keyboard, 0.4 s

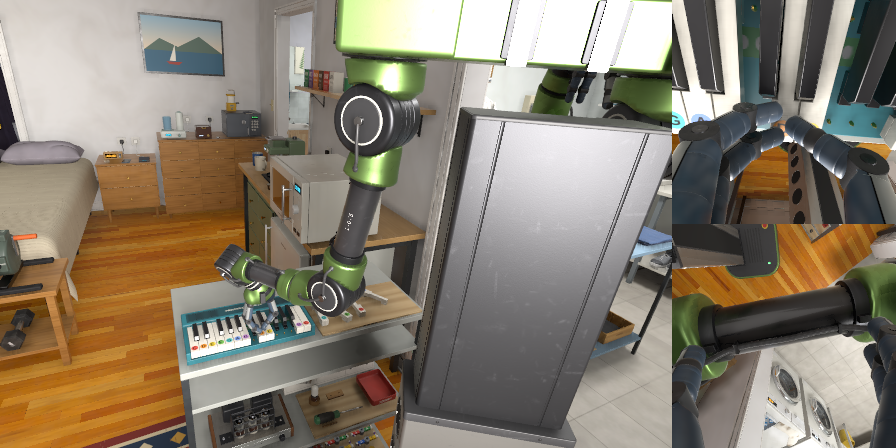R 525 31 823, 0 100 0, 15 0 99, 126, tips 0 -75 146, 12 74 147, -12 74 147. L -179 734 936, 3 100 -7, 91 0 42, 0, tips 0 10 144, 12 -10 144, -12 -6 145. Base. Camera 1641, 2 38 92, 100 -6 0

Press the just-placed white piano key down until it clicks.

R> a2 L> a1 r13 x1 thumb 0 -3 -2 index 0 3 -2 middle 0 3 -2
